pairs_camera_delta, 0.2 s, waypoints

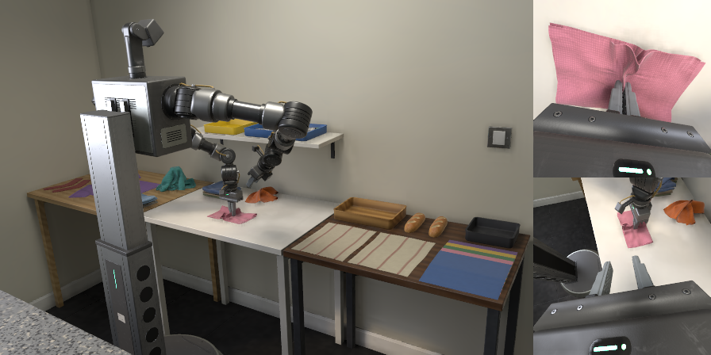R -58 18 2034, -41 53 74, 64 -41 65, 36. L -165 176 2347, 6 95 29, -81 -13 58, 3. Base. Camera 1645, -6 -96 -29

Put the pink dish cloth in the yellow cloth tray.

R: position x=+0 y=+0 z=+0 | L: position x=-1 y=+1 z=+0 rotation rx=-0.1 ry=-0.1 rz=+0.1 grip=-3 | base forward=+0 left=+0 turn_left=+0.0
